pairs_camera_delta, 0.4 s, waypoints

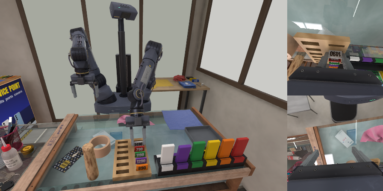R -325 -2 752, -2 92 40, 100 -1 8, 110. L -24 218 614, 6 98 -19, 99 -4 13, 43. Base. Camera 1405, 2 -92 -40

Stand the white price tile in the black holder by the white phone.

R: position x=+0 y=+0 z=+0 rotation rx=-0.1 ry=+0.0 rz=+0.0 | L: position x=+4 y=-27 z=-14 rotation rx=+0.0 ry=-0.1 rz=+0.1 grip=-5
